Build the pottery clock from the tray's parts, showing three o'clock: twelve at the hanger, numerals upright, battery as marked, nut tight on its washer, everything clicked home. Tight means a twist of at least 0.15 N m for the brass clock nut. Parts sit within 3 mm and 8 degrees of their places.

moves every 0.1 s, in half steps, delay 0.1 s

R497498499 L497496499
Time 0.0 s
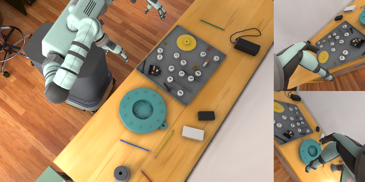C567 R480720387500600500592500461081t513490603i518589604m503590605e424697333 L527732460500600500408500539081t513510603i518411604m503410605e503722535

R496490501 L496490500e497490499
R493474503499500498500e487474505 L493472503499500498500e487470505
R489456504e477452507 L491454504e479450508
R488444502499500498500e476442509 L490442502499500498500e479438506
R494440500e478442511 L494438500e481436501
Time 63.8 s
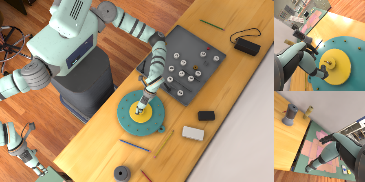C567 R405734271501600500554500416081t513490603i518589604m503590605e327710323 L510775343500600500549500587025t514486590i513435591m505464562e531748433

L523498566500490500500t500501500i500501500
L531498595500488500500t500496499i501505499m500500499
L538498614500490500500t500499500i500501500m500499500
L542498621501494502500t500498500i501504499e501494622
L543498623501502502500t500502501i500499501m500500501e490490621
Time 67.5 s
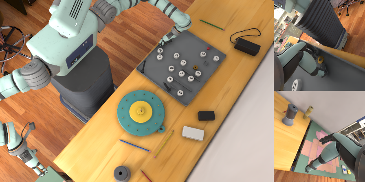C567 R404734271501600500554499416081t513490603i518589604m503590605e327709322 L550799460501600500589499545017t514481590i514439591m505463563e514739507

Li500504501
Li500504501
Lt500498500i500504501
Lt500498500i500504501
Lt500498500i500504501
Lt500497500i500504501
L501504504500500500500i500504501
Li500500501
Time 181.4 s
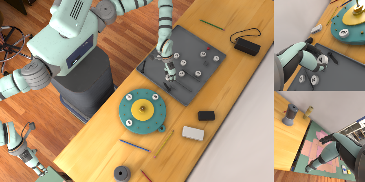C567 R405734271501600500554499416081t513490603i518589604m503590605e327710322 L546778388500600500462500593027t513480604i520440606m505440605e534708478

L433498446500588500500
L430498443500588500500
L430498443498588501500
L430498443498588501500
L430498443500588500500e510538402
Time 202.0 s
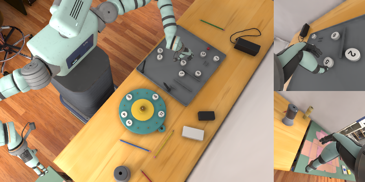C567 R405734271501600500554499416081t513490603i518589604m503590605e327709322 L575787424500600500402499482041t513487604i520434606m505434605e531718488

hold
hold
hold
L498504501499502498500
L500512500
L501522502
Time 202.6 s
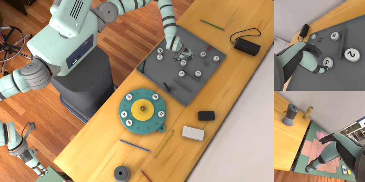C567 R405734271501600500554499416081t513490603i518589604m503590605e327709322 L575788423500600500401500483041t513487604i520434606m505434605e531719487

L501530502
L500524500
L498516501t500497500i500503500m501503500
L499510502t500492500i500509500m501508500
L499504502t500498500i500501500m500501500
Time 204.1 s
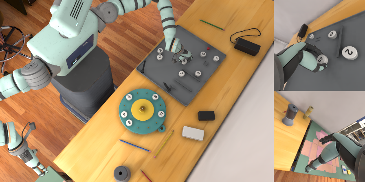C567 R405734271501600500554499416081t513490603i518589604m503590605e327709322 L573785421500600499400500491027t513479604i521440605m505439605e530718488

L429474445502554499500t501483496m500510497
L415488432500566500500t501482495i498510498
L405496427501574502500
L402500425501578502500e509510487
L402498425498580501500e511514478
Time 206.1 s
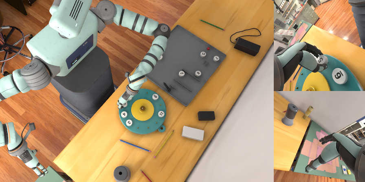C567 R405734271501600500554500416081t513490603i518589604m503590605e327709323 L485784352501600500569500572027t513480604i520441606m505440605e535734432

Lt501487497i499507498m501506498
L501498502
hold
hold
hold
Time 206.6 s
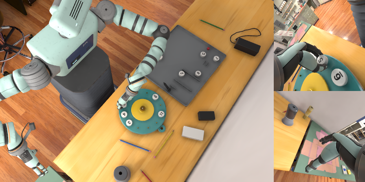C567 R405734271501600500554500416081t513490603i518589604m503590605e327709323 L485785351500600500569500572028t513481604i520441605m506440605e535734432

L501496504
hold
hold
hold
L501500504500494500500t502479494i499510498m499510497
L501504504500490500500t503472490i498514496m499514495
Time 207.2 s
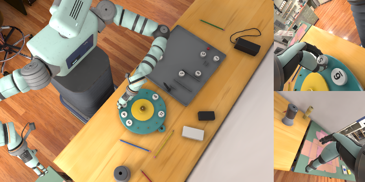C567 R405734271501600500554500416081t513490603i518589604m503590605e327709323 L486785352500600500568500573028t513480604i520441605m506440605e535734432

L501506504t503471489
L501508502500498500500t503471489i498515496m500515495
L501510502
L499510502
L499510502t503470488i497516495m499516494
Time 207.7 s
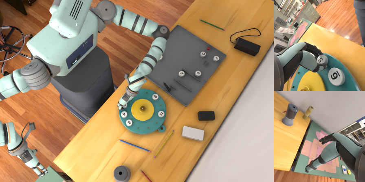C567 R405734271501600500554499416081t513490603i518589604m503590605e327709323 L486788352500600500566500575027t513479604i521441605m506440605e535736433

L501510502t503471489i497515495m499515494
L501514502t504469488i498516495m499516494
L501518502t504466485i498518494m499517493
L501518502t504462482i498519494m499518493
Lt505461481m499519492
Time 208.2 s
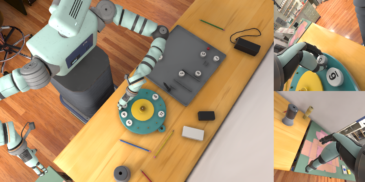C567 R405734272501600500554499416081t513490603i518589604m503590605e327709322 L486789352500600500566500575025t513480604i521442605m505441605e534737433

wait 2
L501508502t503469488i498515496m499515495
L501500502t501489498i499505499m500505499
L501498502t500501500i500499500m501500500
Lt500501500m501499500
Lt500501500i500498500m500498500
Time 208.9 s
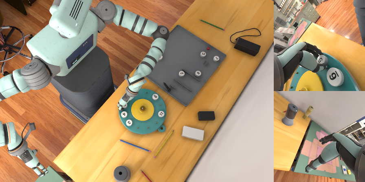C567 R405734271501600500554500416081t513490603i518589604m503590605e327709322 L486789352500600500566500575029t513482605i521441605m506440605e535737433

L501496504t500499500i500499500m500499500
L501482504t500503500i500496500m500496500
L503466503500498500500t500507499i499492500m500493500
L519460509500488500500t500506500m500493500
L540464516500474500500t500503500i499497500m500498500
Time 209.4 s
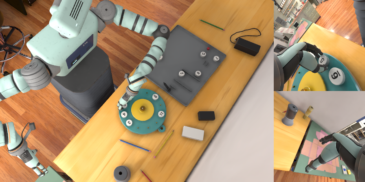C567 R405734271501600500554500416081t513490603i518589604m503590605e327709323 L487785352500600500564500576040t513486604i521435605m506434605e536733434

L569476531500452500500i500501500m500501500
L595490544500434500500t500499500m500502500
L607498557500422500500i500501500
L606498568500414500500
L598498575500412500500
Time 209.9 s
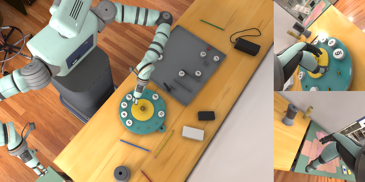C567 R405734271501600500554499416081t513490603i518589604m503590605e327709323 L510781363500600500513500599041t513488604i520434605m506434605e539727457

L587498580500412500500
L578498588501410498500
L570498595501410498500
L558498602500410500500
L547498609500410500500
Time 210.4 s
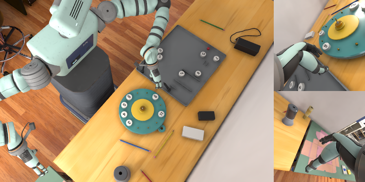C567 R405734271501600500554499416081t513490603i518589604m503590605e327709323 L532781387500600500434500575041t513487604i520434605m506434605e535722477

L536498615502410499500
L527498621504412499500
L516500626502414499500
L508500625502418499500
L500506606502432501500
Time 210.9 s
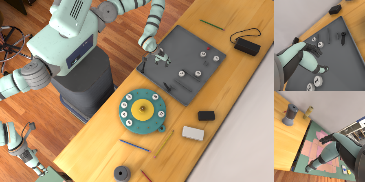C567 R405734271501600500554500416081t513490603i518589604m503590605e327709322 L540781419501600499400501502041t513487604i520434605m506434605e528713492

L496516582502450501500
L495522549504470501500
L496522522504488501500
L498514507
hold
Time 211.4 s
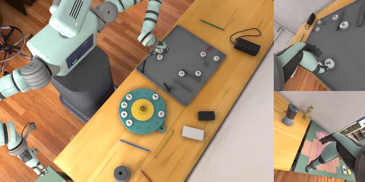C567 R405734271501600500554500416081t513490603i518589604m503590605e327709322 L540786434500600500405500470041t513487604i520434605m506434605e526713495

L498498501500500500500
hold
L498500501
L500506500
L499514498
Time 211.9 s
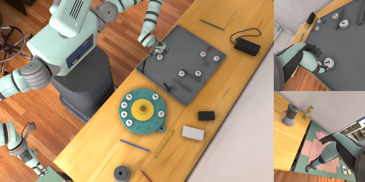C567 R405734271501600500554499416081t513490603i518589604m503590605e327709322 L540787433500600500405501470041t513487604i520434605m506434605e527714494

L498524499498498501500e508514492
L498532501e509516487
L501528502500500500500e506518492
L501518502t500497500i500503500m500503500
L499510502t500492500i500508500m500508500
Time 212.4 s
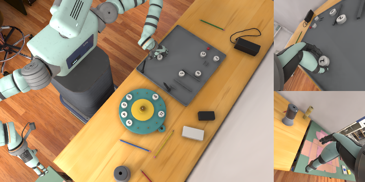C567 R405734271501600500554500416081t513490603i518589604m503590605e327710322 L540794433500600500405500469040t513487604i520434605m506434605e528718492

L498504501t500497500i500503500m500504500
Lt500494499i499502499m500502499
Lt501488497i499505499m500505498
Lt501481495i499509498m499508497
Lt501483496m499509498
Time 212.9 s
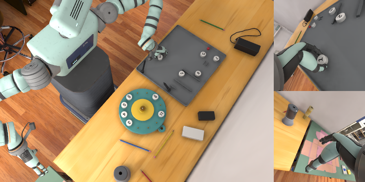C567 R405734271501600500554499416081t513490603i518589604m503590605e327710322 L540795433500600500405500469028t513480604i520439605m505439604e528718492

Li499509498
hold
L498498501
hold
hold
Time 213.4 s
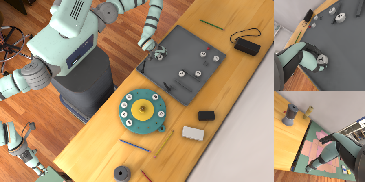C567 R405734271501600500554499416081t513490603i518589604m503590605e327710322 L540795433500600500405500469027t513480604i520440605m505440605e528719492

L498482501
L498464499500502500500
L501446483500508500500
L504438463500516500500
L507454434500528500500
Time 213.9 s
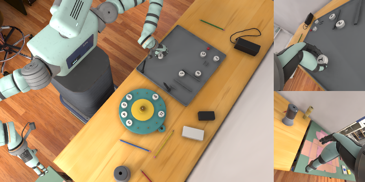C567 R405734271501600500554499416081t513490603i518589604m503590605e327710322 L540785429500600500403500475027t513480604i520440605m505440605e528714492

L507476407500542500500
L507490390500554500500
L504496381498562501500
L497496378498568499500
L493496377498570499500e520528436
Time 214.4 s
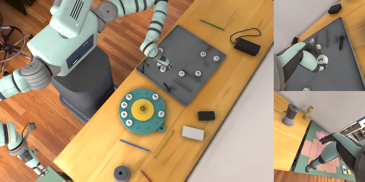C567 R405734271501600500554500416081t513490603i518589604m503590605e327710322 L541782399500600501404499526027t513480604i520440605m505440605e535722477

L487498379498570501500
L483498380498570499500
L479496379498570499500
L475496380498570501500
L470498384496570501500
